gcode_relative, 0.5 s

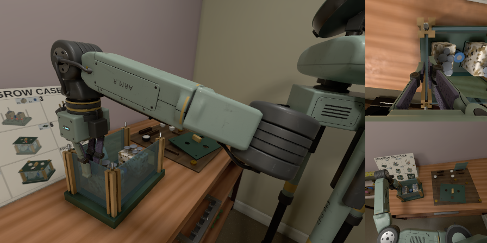R 695 321 127, 0 -1 -100, -11 -99 1, 7. Base. Camera 401 586 395, 27 -90 -34, -94 -32 11

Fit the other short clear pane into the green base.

G91 G1 X0.1 Y-0.5 Z16.0 A0.0 B0.0 C0.0 S10.0
